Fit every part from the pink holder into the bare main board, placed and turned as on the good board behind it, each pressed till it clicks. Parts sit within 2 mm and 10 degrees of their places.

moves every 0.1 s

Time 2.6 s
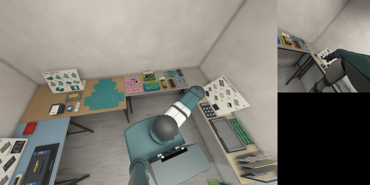C557 R583723328533588533568453556096t515488623i521606624m504606625e595627333

hold
R501500502499500500500
R503500505498499501500
R507500511495497503500
R510501518491496504500
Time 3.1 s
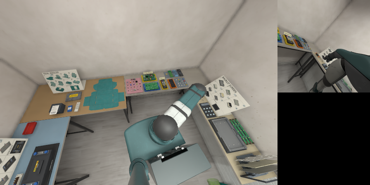C557 R585724331530591529568458560096t515488623i521606624m504606625e595623335

R513500526488493506500
R513499533485491507500
R510498538483488508500
R506497540482487508500
R501494541481486509500
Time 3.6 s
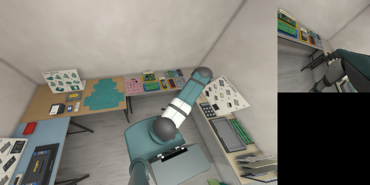C557 R590724349514599506557487581096t515488623i521606624m504606625e587594340

R496492542481485509500
R490490542481484509500
R485489542480483508500
R480486541480482508500
R476484540480482508500
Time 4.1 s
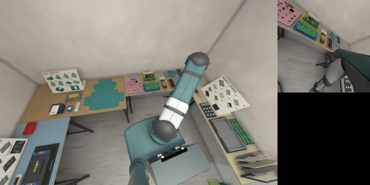C557 R583718369503596473529525592096t515488623i521606624m504606625e571574342

R472480539480481508500
R469478539480481507500
R466475538480481507500
R464472536479481507500
R463469534479481507500
